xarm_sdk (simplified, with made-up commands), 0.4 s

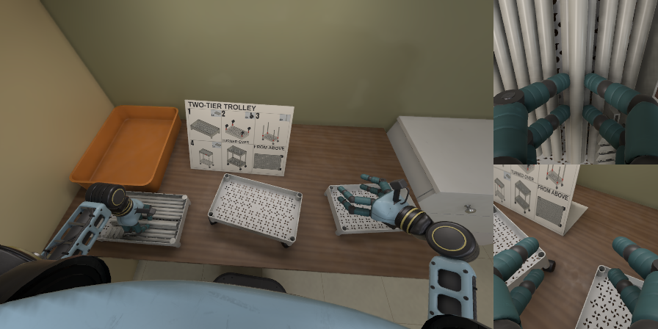R 417 -260 244, 71 49 -50, 57 -82 1, 70, tips 19 -43 131, 19 43 131, -19 43 131, -19 -43 131. L 289 410 52, 0 0 -100, -100 -7 0, 11, tips 19 15 130, 19 -12 130, -19 -13 130, -19 14 130. Base. Head 8 56. Camera 121 10 749, 55 8 -83, 14 -99 0
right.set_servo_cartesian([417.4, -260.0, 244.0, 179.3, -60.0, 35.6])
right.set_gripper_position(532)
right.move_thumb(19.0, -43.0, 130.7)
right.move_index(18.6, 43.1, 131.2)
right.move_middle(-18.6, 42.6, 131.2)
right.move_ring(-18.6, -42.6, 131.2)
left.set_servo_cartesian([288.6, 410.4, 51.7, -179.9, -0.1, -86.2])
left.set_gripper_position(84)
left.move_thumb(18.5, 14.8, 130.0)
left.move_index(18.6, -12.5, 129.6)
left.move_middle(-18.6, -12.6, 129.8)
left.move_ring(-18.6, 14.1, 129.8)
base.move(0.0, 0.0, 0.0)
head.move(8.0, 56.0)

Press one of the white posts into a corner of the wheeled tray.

right.set_servo_cartesian([416.9, -260.0, 244.7, 179.3, -60.0, 35.6])
right.set_gripper_position(531)
right.move_thumb(19.0, -43.2, 130.7)
right.move_index(18.6, 43.2, 130.7)
right.move_middle(-18.6, 42.7, 131.0)
right.move_ring(-18.6, -42.9, 131.2)
left.set_servo_cartesian([288.0, 410.5, 55.4, -179.9, 0.2, -86.2])
left.set_gripper_position(0)
left.move_thumb(18.5, 9.1, 128.4)
left.move_index(18.6, -3.8, 127.0)
left.move_middle(-18.6, -2.9, 126.4)
left.move_ring(-18.6, 4.0, 126.4)
